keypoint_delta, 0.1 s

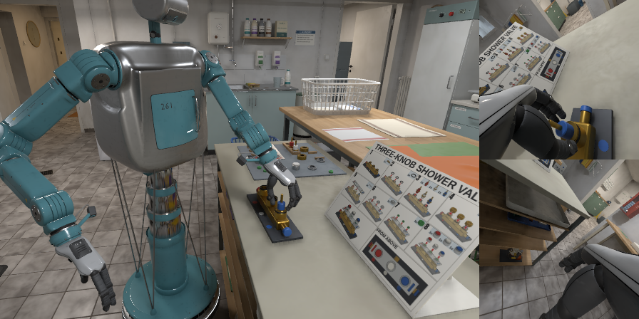R -337 539 526, 0 100 0, 80 0 -60, 96, tips 15 -12 123, 21 106 124, 4 106 125. L 133 444 780, 0 100 1, -87 0 50, 38, tips 16 -21 124, 24 -73 125, 6 -73 126. Base. Camera 1337, 0 36 93, 100 -1 0

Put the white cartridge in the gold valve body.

L500494500496500502504500498t500500500i500500500m500500500
